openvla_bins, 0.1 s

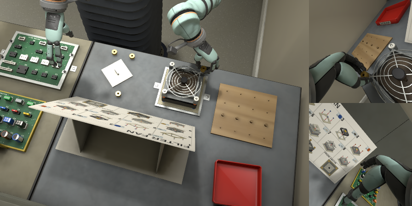R -250 -150 814, 0 39 92, -25 89 -38, 81, tips 13 -10 103, 18 89 104, 3 90 105. L 161 -113 954, -1 41 91, -91 -38 16, 15, tips 13 -24 105, 20 -51 105, 6 -52 105. Base. Camera 933, 0 -39 -92

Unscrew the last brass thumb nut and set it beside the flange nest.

128 128 128 128 128 128 255 128 128 128 128 128 128 128 128 128 128 128 128 128 144 165 56 128 129 128 128 126 128 128 126 128 128 128 128
